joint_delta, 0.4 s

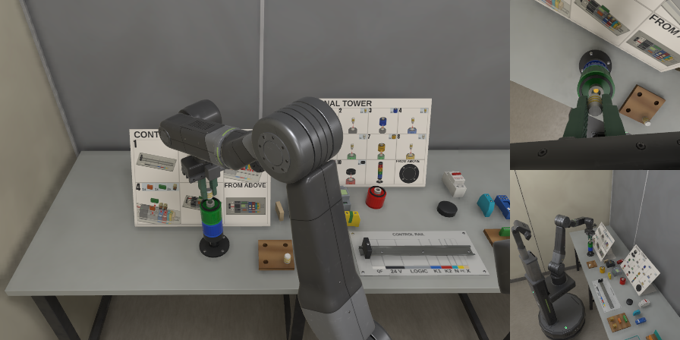R joints -17 31 76 0 73 10, 567 84 218, 0 0 -100, 12 -99 0, 17. Torso joints 375. Base. Camera -155 313 918, 69 -35 -64, -45 -89 0

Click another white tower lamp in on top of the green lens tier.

R502500499500501499494
